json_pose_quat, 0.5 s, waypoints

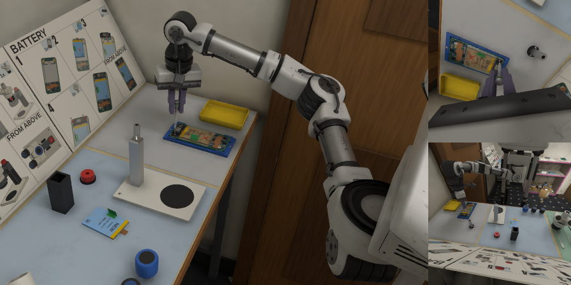R 784 -230 965, 0 0 -100, 68 74 0, 14. Base. Camera 281 562 1577, 34 -72 -61, -86 -50 10
{"arm": {"position": [0.784, -0.230, 0.965], "rotation": [0.002, 0.364, 0.932, 0.000], "gripper": 0.014}, "base": [0.000, 0.000, 0.000]}

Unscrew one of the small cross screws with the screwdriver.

{"arm": {"position": [0.784, -0.230, 0.969], "rotation": [0.000, 0.077, 0.997, -0.001], "gripper": 0.000}}
